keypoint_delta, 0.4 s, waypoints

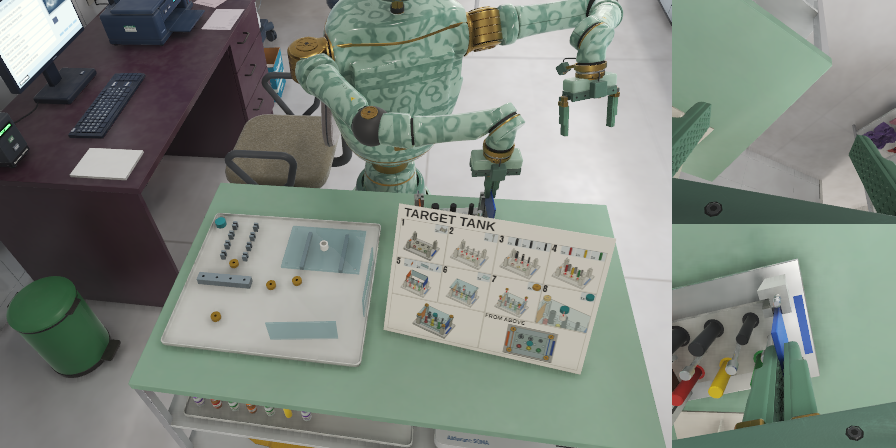R 307 926 946, 0 100 0, 100 0 -3, 3. L 550 825 1053, 8 92 -38, 98 0 21, 110. Base. Camera 1056, -6 73 68, 100 8 0

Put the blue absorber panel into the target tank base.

R499543498506501502497501502 L500500500
